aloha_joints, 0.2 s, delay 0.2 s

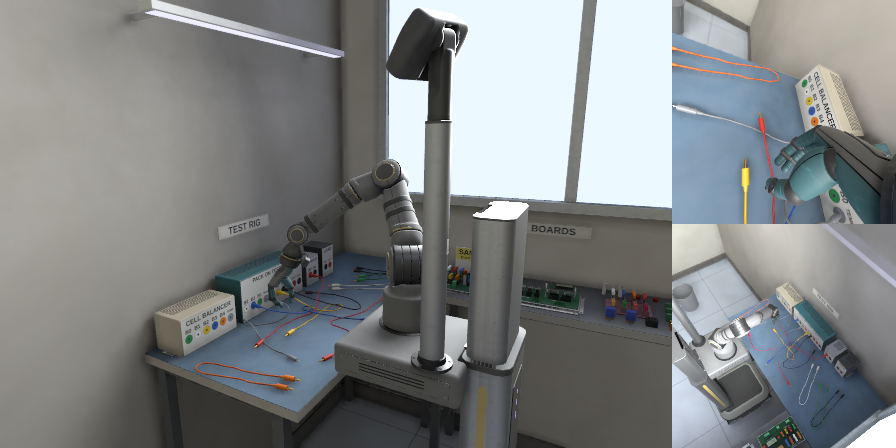R joints 60 37 66 117 -37 33 -18, 448 20 108, -18 -21 -96, 72 64 -27, 17, tips 13 25 104, 18 55 105, 4 55 105. Torso joints 577. Base. Camera -334 988 625, 51 -83 -22, -85 -52 -2
[1.040, 0.638, 1.146, 2.050, -0.640, 0.578, -0.308, 0.22, 0.013, 0.025, 0.104, 0.018, 0.055, 0.105, 0.004, 0.055, 0.105, 0.577, 0.000, 0.000, 0.000]

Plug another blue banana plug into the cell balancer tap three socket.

[1.385, 0.679, 1.337, 2.178, -0.686, 0.724, -0.817, 0.23, 0.013, 0.024, 0.104, 0.018, 0.056, 0.105, 0.004, 0.055, 0.105, 0.577, 0.000, 0.000, 0.000]
